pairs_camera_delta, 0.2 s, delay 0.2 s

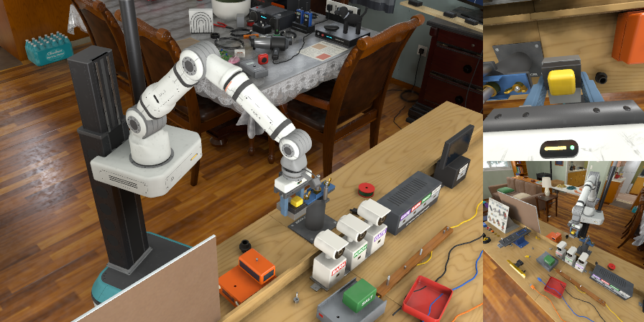R 150 137 1475, 1 82 58, -74 39 -54, 52. Base. Camera 1127, -1 -82 -57

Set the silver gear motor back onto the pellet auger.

position x=+46 y=-84 z=-6 grip=-10
